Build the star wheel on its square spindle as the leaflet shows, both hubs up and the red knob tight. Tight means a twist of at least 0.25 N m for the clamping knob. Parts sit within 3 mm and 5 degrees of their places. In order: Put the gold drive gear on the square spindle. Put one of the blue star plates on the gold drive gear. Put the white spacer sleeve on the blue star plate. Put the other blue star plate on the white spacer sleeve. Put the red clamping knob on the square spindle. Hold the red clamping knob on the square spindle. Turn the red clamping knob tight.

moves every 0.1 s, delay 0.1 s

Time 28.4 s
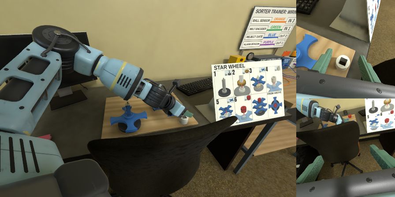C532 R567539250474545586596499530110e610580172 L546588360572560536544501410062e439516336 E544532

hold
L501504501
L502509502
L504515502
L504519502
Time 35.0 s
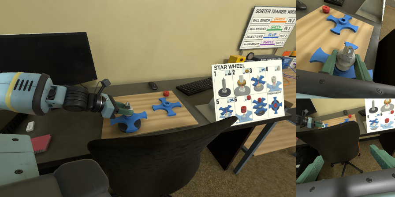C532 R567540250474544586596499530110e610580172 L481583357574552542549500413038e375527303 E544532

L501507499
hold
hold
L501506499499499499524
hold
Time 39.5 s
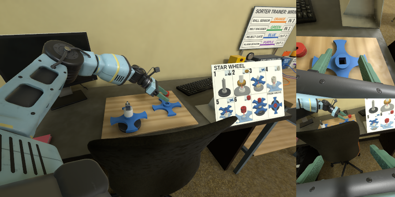C532 R567540250474545586596499529110e610580172 L528588391580560497497499400062e437526339 E544532

hold
L503506500
L506512500
L507519500501500500500
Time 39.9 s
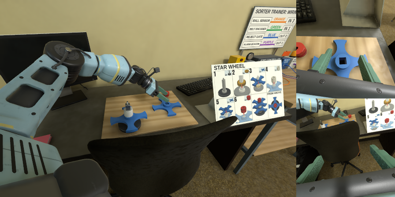C532 R567540250474544586596499530110e610580172 L529590391580560497497499400062e438527339 E544532

L505521500
L503520500
L501515501500500500460
L500509500500501500460
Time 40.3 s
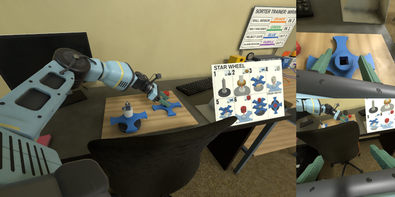C532 R567540250474545586596499530110e610580172 L531598391580560498497500400062e440532340 E544532

L500504500500500500460
L500501500500500500460
L500501500500500500490
L500501500500500500490
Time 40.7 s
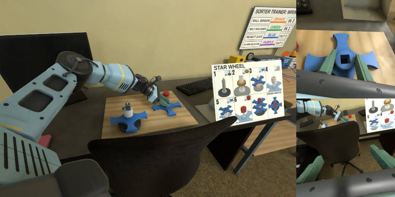C532 R567540250474544586596499530110e610580172 L531599392580560497497500400043e441533340 E544532

L500501500500500500490
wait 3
L500494500
L499486500
L497471499
L493460497
L484454495500499500500
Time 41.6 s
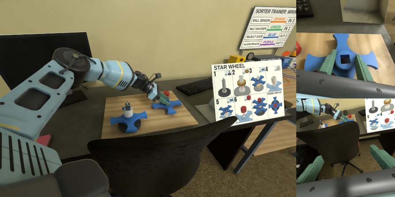C532 R567540250474545586596499530110e610580172 L530591391580560498497500400043e437526339 E544532

L474454493
L467458490e465472484
L463461488
L462462488500499500500
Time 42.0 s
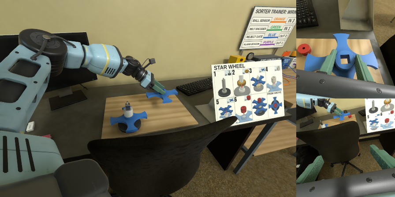C532 R567540250474544586596499530110e610580172 L518572387580560498497501400043e423514332 E544532

L461464488
L458468487499499500500
L455474486
L452484485e460500475
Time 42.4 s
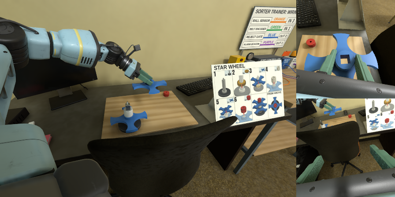C532 R567540250474544586596499530110e610580172 L500557382580560500499500400043e405510323 E544532

L451494484500500500500e462501474
L450504484e463504473
L450511484500499500500e466506473
L453516485e472505474
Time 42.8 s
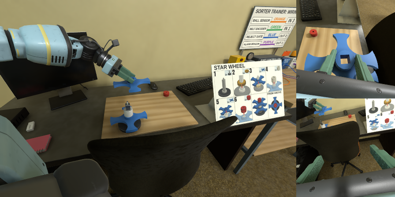C532 R567540250474544586596499530110e610580172 L479556376580560501500501400043e389512311 E544532

L457514487e479501477
L468510491
L479507494
L489504497
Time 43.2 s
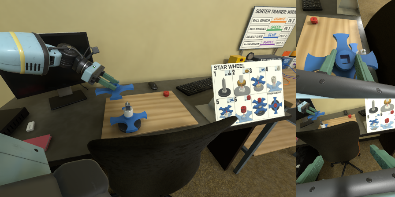C532 R567539250474544586596499530110e610580172 L464561371580560501501501400043e382512303 E544532

hold
hold
hold
L505500497
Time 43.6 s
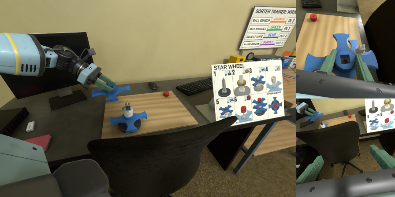C532 R567540250474545586596499530110e610580172 L462561370580560501501501400043e382512303 E544532

L511500492
L521500484
L528500478
L532500476501499500500
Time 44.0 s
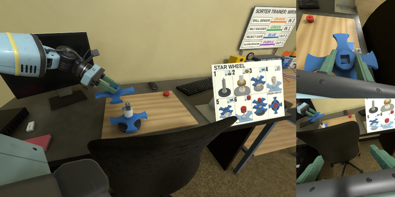C532 R567540250474545586596499529110e610580172 L470562364580560501501501400043e383510302 E544532

L531501477
L524503482
L515505488
L507508494
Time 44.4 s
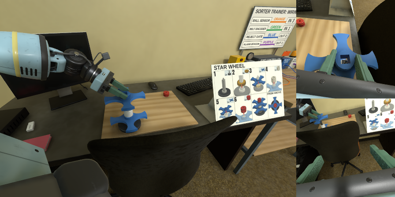C532 R567540250474545586596499529110e610580172 L481563356580560502502502400043e384507302 E544532

L503510498
L501512500
L500512500
L499511500
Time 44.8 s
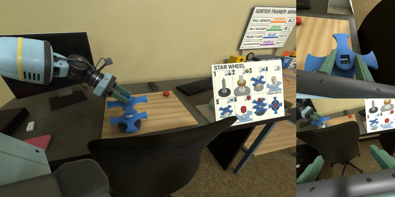C532 R567540250474545586596499530110e610580172 L481568356580560502502502400043e384510304 E544532

L499509500
L500506500
hold
hold
